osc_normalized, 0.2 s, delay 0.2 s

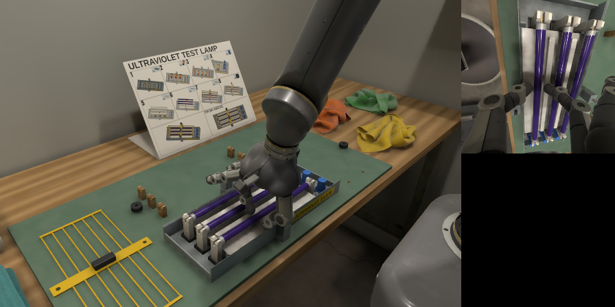R 446 21 77, 23 -4 -97, 97 -5 24, 22, tips 0 -23 176, 30 123 158, 0 21 178, -30 123 158. Base. Camera 82 494 565, 60 -63 -50, -72 -69 1

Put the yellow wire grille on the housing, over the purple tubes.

[0.013, 0.024, 0.098, 0.000, -0.001, 0.027, 0.71, 0.000, 0.000, 0.000, 0.000, 0.000, 0.000, 0.000, 0.000, 0.000, 0.000, 0.000, 0.000, 0.000, 0.000, 0.000]
